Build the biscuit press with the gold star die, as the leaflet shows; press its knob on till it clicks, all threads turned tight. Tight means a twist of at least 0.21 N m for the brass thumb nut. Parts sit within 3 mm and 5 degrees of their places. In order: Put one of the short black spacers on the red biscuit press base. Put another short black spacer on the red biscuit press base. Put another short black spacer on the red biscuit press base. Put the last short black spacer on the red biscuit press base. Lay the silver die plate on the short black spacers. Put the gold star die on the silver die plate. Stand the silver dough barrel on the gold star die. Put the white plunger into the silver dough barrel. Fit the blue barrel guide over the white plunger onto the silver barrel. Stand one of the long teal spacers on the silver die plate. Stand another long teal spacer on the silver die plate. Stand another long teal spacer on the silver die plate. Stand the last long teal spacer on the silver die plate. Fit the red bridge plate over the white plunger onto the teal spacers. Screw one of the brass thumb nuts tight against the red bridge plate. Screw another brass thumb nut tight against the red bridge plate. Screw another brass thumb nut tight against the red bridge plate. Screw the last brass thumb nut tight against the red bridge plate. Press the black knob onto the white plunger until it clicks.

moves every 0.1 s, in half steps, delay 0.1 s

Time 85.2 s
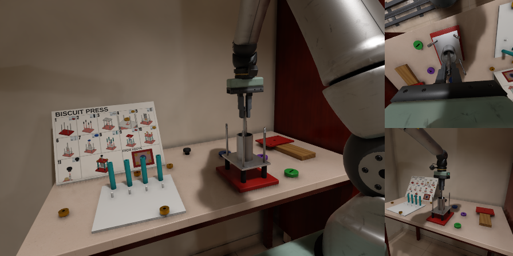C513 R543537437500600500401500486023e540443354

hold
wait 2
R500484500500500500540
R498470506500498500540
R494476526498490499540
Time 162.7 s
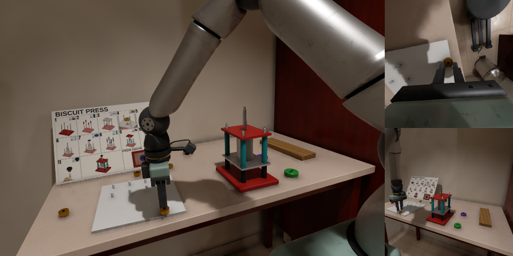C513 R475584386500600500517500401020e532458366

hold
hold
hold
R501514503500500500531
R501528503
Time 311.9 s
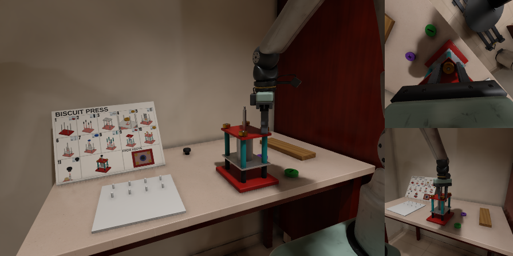C513 R556548426500600500486500401036e583439356

R500500500500390500500
R500500500500396500500
R502500501500406500500
R500500500500434500500
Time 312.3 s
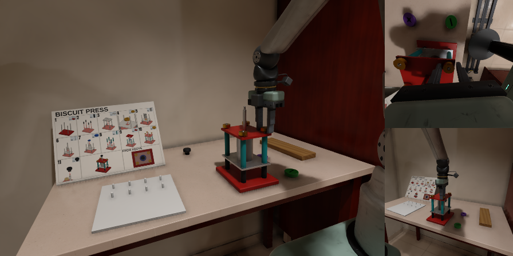C513 R556548426500600500561500421036e587439357

R499500502500470500500
hold
R500500500
hold
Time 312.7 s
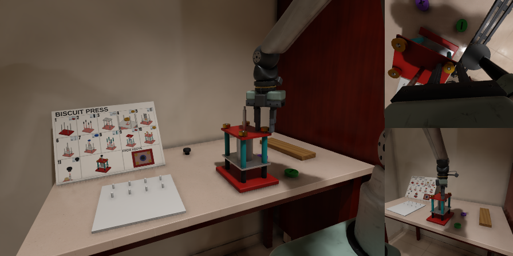C513 R556548427500600500577500436036e587440357

hold
hold
R500502500
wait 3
R500500500500500500464
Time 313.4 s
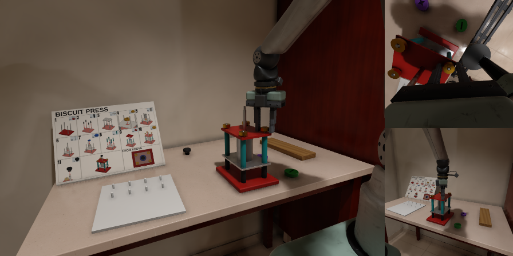C513 R556548426500600500577500436036e587440357

hold
hold
hold
R500500500500518500500
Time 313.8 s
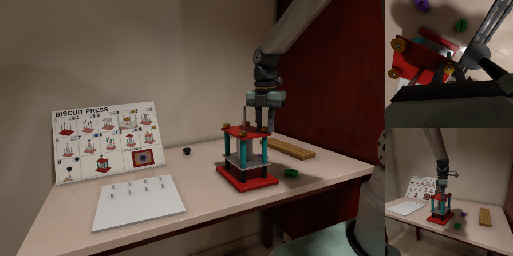C513 R556548426500600500577500436025e587440357

R500500500500552500500
R500500500500582500500
R500500500500600500500
R500500500500608500500
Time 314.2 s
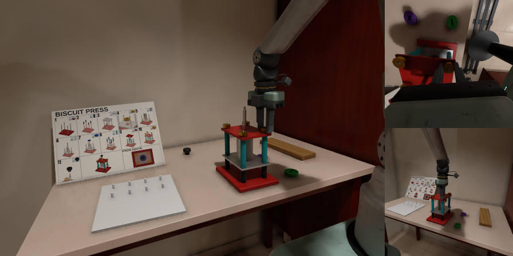C513 R556548426500600500541500409025e585439357

R500500500500608500500e489498496
R500500500500608500500
R500500500500610500500
R500500500500610500500
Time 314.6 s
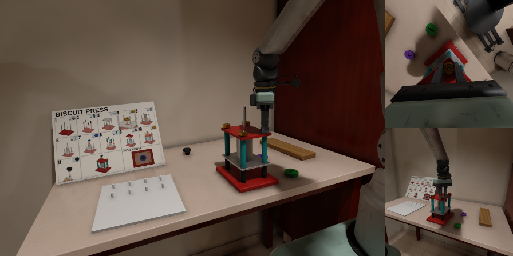C513 R556548427500600500460500408025e582439356

R500500500500608500500
R500500500500610500500
R500500500500610500500
R500498500500610500500
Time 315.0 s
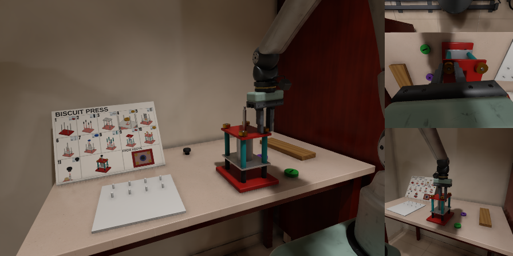C513 R556548427500600500405500468025e578438355

R500498500500608500500
R500498500500608500500
R500498500500610500500
R500498500500610500500
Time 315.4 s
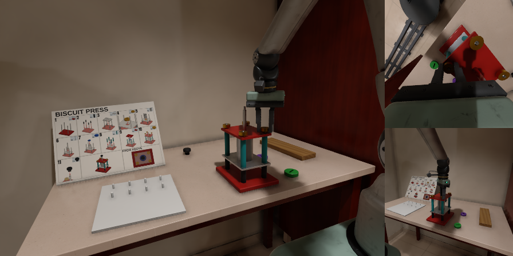C513 R557548427500600499413500549025e575438354

R500498500500608500500
R500498500500610500500
R500498500500610500500
R500498500500610500500
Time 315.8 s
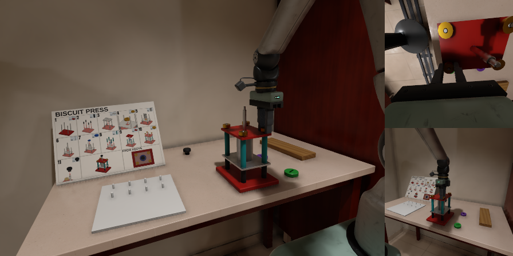C513 R557548426500600500488500599025e571438354

R500498500500610500500e494498498
R500498500500608500500
R500498500500608500500
R500498500500604500500
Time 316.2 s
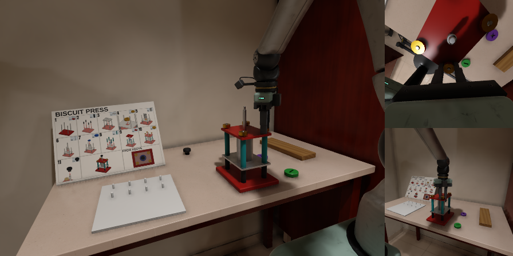C513 R557548426500600500565500576025e569438353

R500498500500594500500
R500498500500568500500
R500498500500532500500
hold
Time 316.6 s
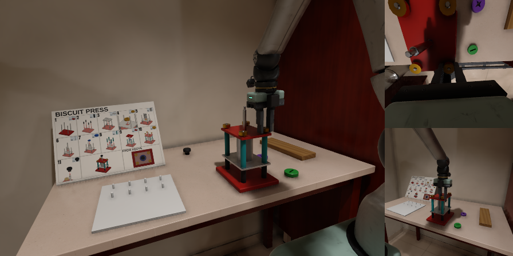C513 R556548426500600500593500536025e567438353

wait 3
R500496500
hold
hold
R500496500500500500511
hold
hold
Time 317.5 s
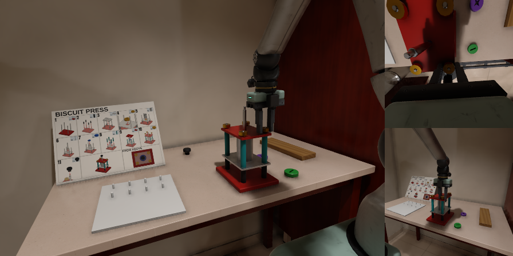C513 R556548427500600500594500534036e567438353

hold
R500500500500478500500
R500500500500442500500
R500500500500414500500
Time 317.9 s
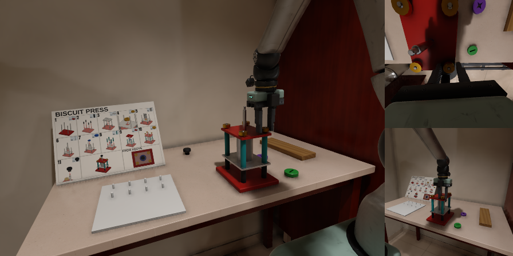C513 R557548427500600500589500546036e567438352

R500500500500400500500
R500500500500394500500
R500500500500392500500
R500500500500390500500
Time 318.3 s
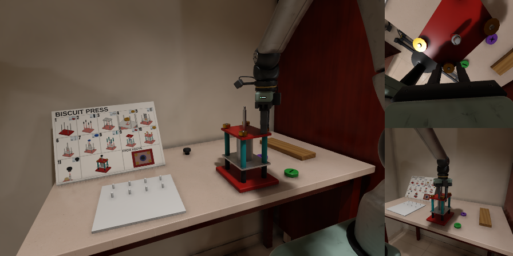C513 R557548427500600500532500595036e569438353

R501500498500390500500
R501500498500390500500
R500500500500392500500
R500500500500392500500
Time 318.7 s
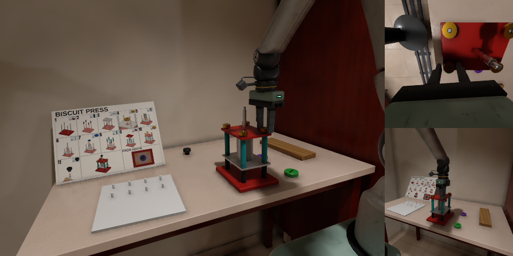C513 R557548426500600500451500587036e572438353

R500500500500390500500
R500500500500390500500e519502505
R500500500501392498500
R500500500500392500500
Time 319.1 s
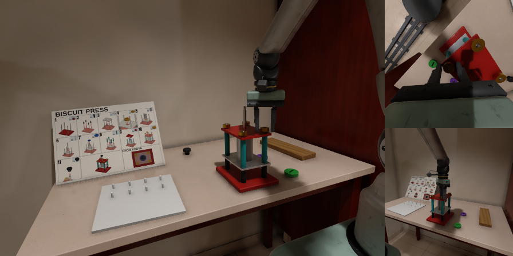C513 R557548426500600500403500522036e575438354

R498500499498390499500
R500500500500390500500
R500500500500392500500
R500500500500392500500
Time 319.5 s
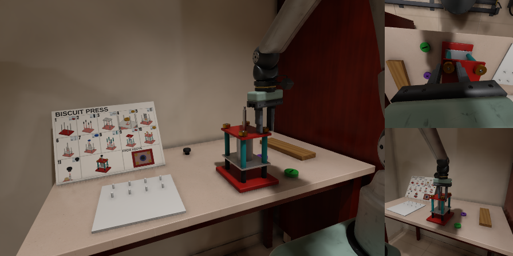C513 R556547426500600500424500435036e579438355

R499502502500390500500
R500500500500390500500
R500500500500390500500
R500500500500396500500e522504504
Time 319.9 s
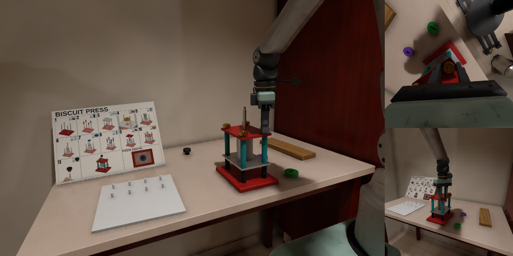C513 R556548427500600500498500400036e582439356

R500500500500404500500
R500500500500430500500
R500500500500468500500
hold
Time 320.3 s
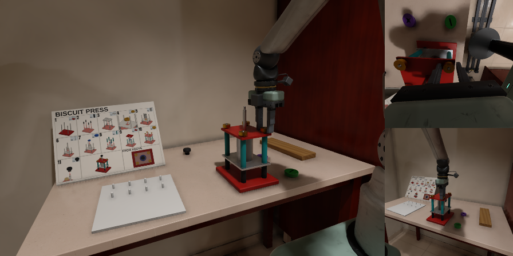C513 R556548426500600500547500412036e585439357

R500500500502500501500
hold
hold
R502500501500500500464
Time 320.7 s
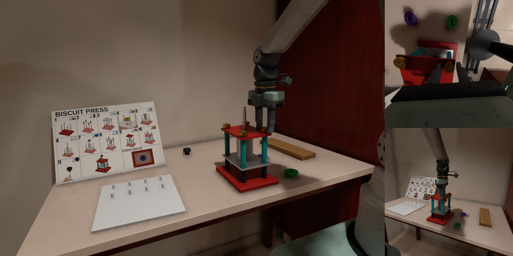C513 R556548426500600501548501412036e585439356

hold
R500500500
hold
R500500500500522500500
R500500500500558500500
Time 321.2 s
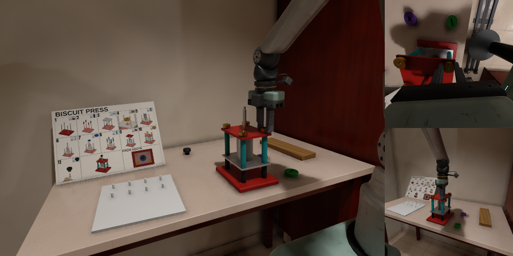C513 R556548426500600501548501412026e585439356

R500500500500584500500
R500500500500600500500
R500500500500608500500
R500500500500608500500
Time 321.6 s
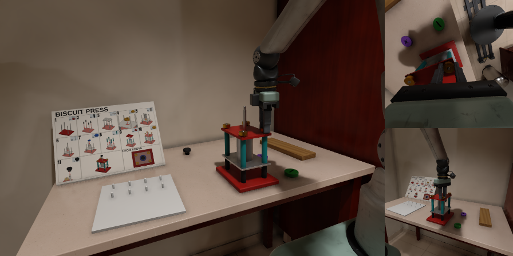C513 R556548427500600501481501402026e581438355

R500500500500608500500
R500500500500610500500
R500500500500610500500
R500500500500610500500
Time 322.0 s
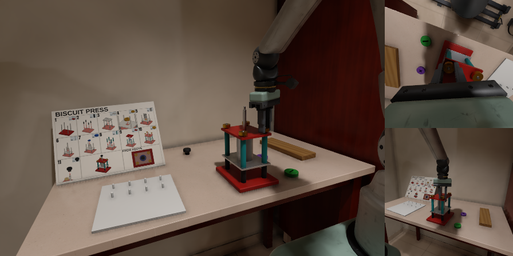C513 R556548427501600500420501439026e578438355

R500500500499610502500
R500500500499608502500
R500500500500608500500
R500500500500610500500e494498498
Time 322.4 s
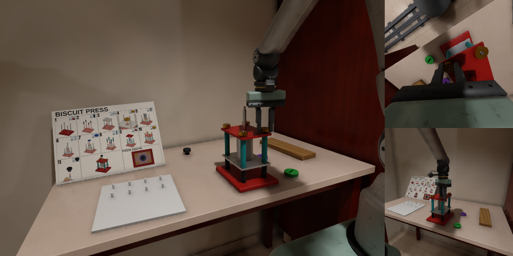C513 R557548427500600500402500518025e575438354

R500500500500610500500
R500500500500608500500
R500500500500608500500
R500498500500610500500
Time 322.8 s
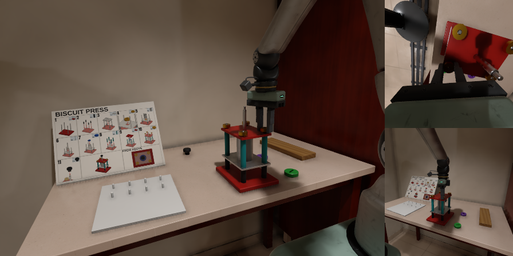C513 R557548427500600500447500585025e573438354

R500498500500610500500
R500498500500610500500
R500498500500610500500
R500498500500610500500
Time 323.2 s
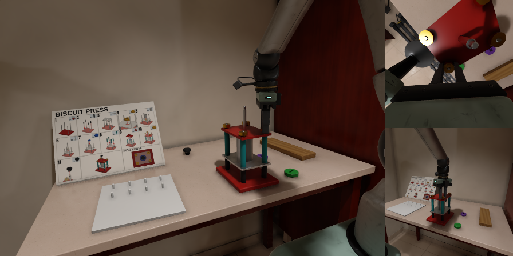C513 R557548426500600500538500593025e569438353

R500498500500604500500
R500498500500596500500
R500498500500570500500
R500498500500532500500
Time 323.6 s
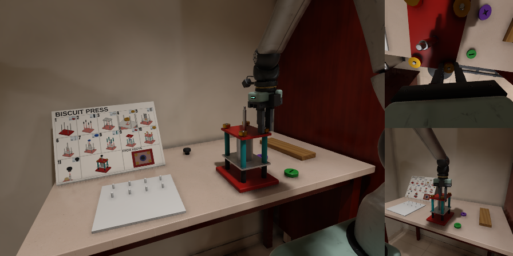C513 R557548426500600500588500548025e567438352

hold
hold
R500498500500500500511
hold
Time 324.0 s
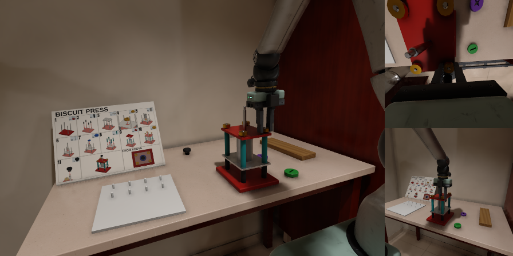C513 R557548426500600500594500535025e566438352

R500500500500492500500
R500500500500456500500
R500500500500416500500
R500500500500396500500
